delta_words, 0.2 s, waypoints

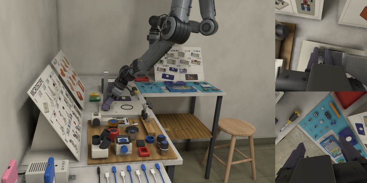R 120 253 1700, 0 100 0, 31 0 95, 94. L -145 469 1188, -53 85 -6, -13 0 99, 18. Base. Camera 515, 2 31 95, 100 -5 0

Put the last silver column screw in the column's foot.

R right 0 L down 1 tipaway 0 open 5 B500500500
